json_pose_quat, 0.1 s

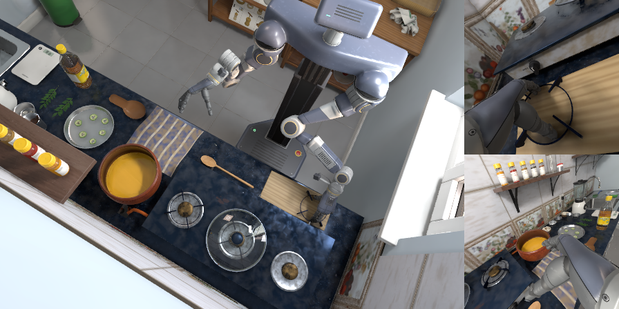R 426 -338 334, 70 31 -64, 45 -89 6, 96, tips 15 -12 123, 21 106 124, 4 106 125, -13 107 122, -28 104 102. L 437 310 22, 4 -12 -99, -97 -24 -1, 92, tips 16 3 126, 21 -106 123, 6 -103 124, -10 -40 65, -22 -39 59. Base. Camera 895 4 1386, -34 -11 -93, -48 87 7
{"right": {"position": [0.426, -0.338, 0.334], "rotation": [0.073, -0.879, -0.222, -0.416], "gripper": 0.096, "thumb": [0.015, -0.012, 0.123], "index": [0.021, 0.106, 0.124], "middle": [0.004, 0.106, 0.125], "ring": [-0.013, 0.107, 0.122], "little": [-0.028, 0.104, 0.102]}, "left": {"position": [0.437, 0.310, 0.022], "rotation": [0.033, 0.787, -0.614, 0.053], "gripper": 0.092, "thumb": [0.016, 0.003, 0.126], "index": [0.021, -0.106, 0.123], "middle": [0.006, -0.103, 0.124], "ring": [-0.010, -0.040, 0.065], "little": [-0.022, -0.039, 0.059]}, "base": [0.000, 0.000, 0.000]}

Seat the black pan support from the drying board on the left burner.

{"left": {"position": [0.437, 0.310, 0.026], "gripper": 0.096, "thumb": [0.018, 0.034, 0.111], "index": [0.023, -0.123, 0.115], "middle": [0.004, -0.121, 0.119], "little": [-0.021, -0.039, 0.059]}}
